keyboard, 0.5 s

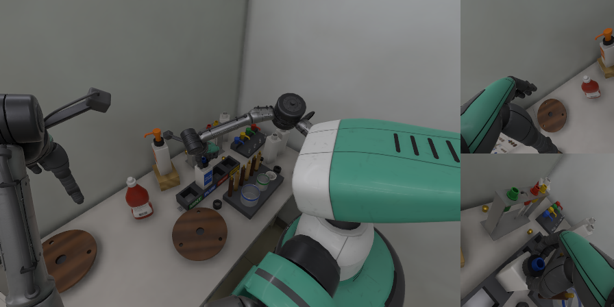R -64 618 591, -1 100 0, 38 0 92, 32, tips 14 23 124, 24 71 125, 6 69 125, -10 41 57, -22 41 52. L -289 328 254, 1 100 0, 74 0 -67, 96, tips 15 12 123, 21 -106 124, 4 -106 125, -13 -107 122, -28 -104 102. Base. Camera 800, 5 69 72, 100 -7 0

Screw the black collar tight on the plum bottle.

R> a1 s1 e51 x15 ring 0 2 0
